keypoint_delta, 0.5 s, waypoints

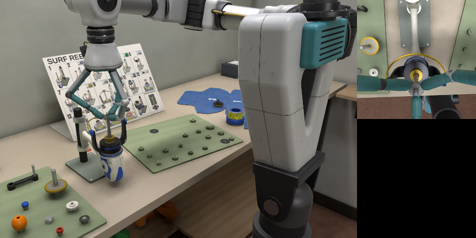R -168 320 703, 0 100 0, 97 0 24, 17, tips 0 -15 167, 13 7 168, -13 7 168. Camera 486, 0 39 92, 100 -1 0

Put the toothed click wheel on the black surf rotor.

R500518499514500505486500498t500502499i497499499m503498499
